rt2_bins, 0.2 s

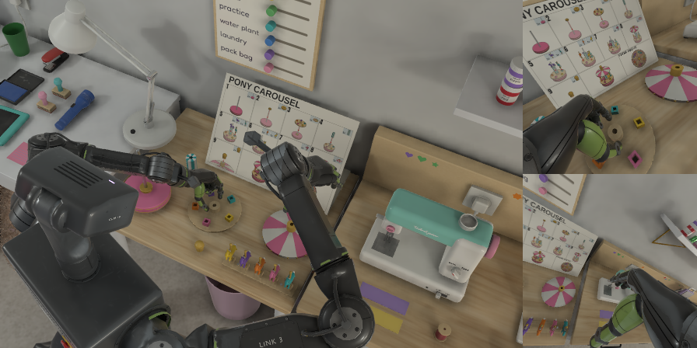R 485 -130 360, 0 0 -100, 100 0 0, 96, tips 15 -12 123, 21 106 124, 4 106 125, -13 107 122, -28 104 102. L 476 193 4, 4 -36 -93, -99 -13 1, 26, tips 15 -18 124, 15 -75 125, 6 -44 74, -10 -40 66, -21 -39 59. Base. Camera -104 -564 1329, 45 43 -78, 72 -69 3

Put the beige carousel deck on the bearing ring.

0 128 128 128 128 128 128 0 128 128 128 128 128 128 128 128 128 128 128 128 128 128 128 129 127 118 128 128 128 180 128 129 127 128 128 128 128 128 128 128 128 128 128 128 128 128 128 128
